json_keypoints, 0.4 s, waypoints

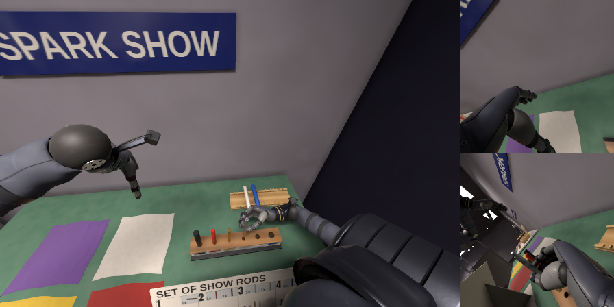R 329 -235 949, -29 96 -3, 96 29 4, 6, tips 15 37 125, 21 59 123, 4 59 122, -13 69 122, -28 71 110. L 517 48 1204, 0 0 -100, -100 0 0, 96, tips 15 12 123, 21 -106 124, 4 -106 125, -13 -107 122, -28 -104 102. Base. Head -30 40. Camera 123 -43 1551, 66 -39 -64, -50 -86 0
{"right": {"points": [363.4, -349.6, 952.6, 316.5, -238.4, 948.9, 341.8, -230.9, 949.9], "thumb": [15.1, 37.4, 124.7], "index": [20.9, 59.0, 122.8], "middle": [3.6, 58.6, 121.8], "ring": [-12.9, 69.2, 121.6], "little": [-27.9, 71.0, 109.6]}, "left": {"points": [517.3, 47.7, 1323.9, 459.2, 47.7, 1204.0, 575.2, 47.7, 1203.9], "thumb": [15.1, 12.0, 123.1], "index": [21.1, -105.7, 124.2], "middle": [4.0, -106.2, 125.3], "ring": [-12.5, -106.9, 121.6], "little": [-28.1, -104.4, 102.2]}, "base": [0.0, 0.0, 0.000], "head": [-0.529, 0.699]}

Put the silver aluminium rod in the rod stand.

{"right": {"points": [362.7, -346.8, 945.2, 318.7, -234.7, 941.5, 337.8, -229.0, 942.3], "thumb": [14.7, 52.3, 119.5], "index": [20.8, 53.7, 121.0], "middle": [4.2, 52.1, 118.9], "ring": [-12.9, 69.2, 121.7], "little": [-27.8, 71.7, 109.6]}, "left": {"points": [517.6, 47.6, 1323.8, 459.5, 47.6, 1203.8, 575.5, 47.6, 1203.8]}}
